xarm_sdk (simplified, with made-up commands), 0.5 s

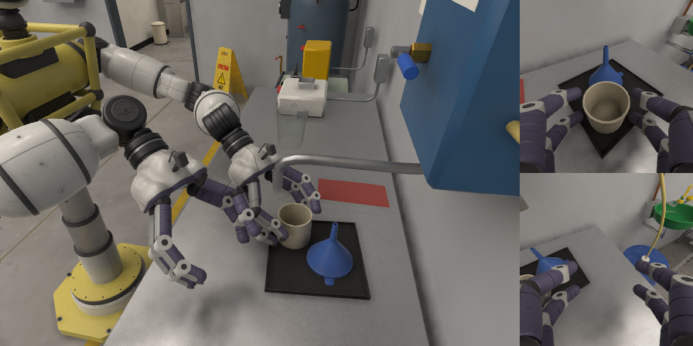R 874 -425 156, 71 -35 -61, -44 -90 0, 122, tips 29 -74 235, 29 74 234, -29 74 235, -29 -75 235. L 987 -206 58, 70 -41 -59, -50 -86 0, 106, tips 30 66 235, 29 -66 234, -29 -66 235, -29 66 235. Camera 1068 -825 661, -22 78 -58, 97 26 -1
right.set_servo_cartesian([873.6, -425.5, 156.0, -180.0, -52.4, -26.2])
right.set_gripper_position(516)
right.move_thumb(29.5, -74.1, 234.6)
right.move_index(29.5, 73.9, 234.3)
right.move_middle(-29.5, 74.2, 234.6)
right.move_ring(-29.5, -74.7, 234.6)
left.set_servo_cartesian([987.0, -205.6, 57.8, 179.7, -53.8, -30.1])
left.set_gripper_position(445)
left.move_thumb(29.6, 65.6, 234.6)
left.move_index(29.5, -65.5, 234.3)
left.move_middle(-29.5, -66.0, 234.5)
left.move_ring(-29.5, 65.6, 234.8)

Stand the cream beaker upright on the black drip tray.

right.set_servo_cartesian([873.6, -425.4, 156.0, -180.0, -52.4, -26.2])
right.set_gripper_position(517)
right.move_thumb(29.5, -74.2, 234.6)
right.move_index(29.5, 74.2, 234.3)
right.move_middle(-29.5, 74.4, 234.6)
right.move_ring(-29.5, -74.9, 234.7)
left.set_servo_cartesian([958.4, -189.6, 95.9, 179.8, -53.8, -30.1])
left.set_gripper_position(546)
left.move_thumb(29.6, 77.3, 234.6)
left.move_index(29.5, -78.0, 234.3)
left.move_middle(-29.5, -77.8, 234.5)
left.move_ring(-29.5, 77.4, 234.8)
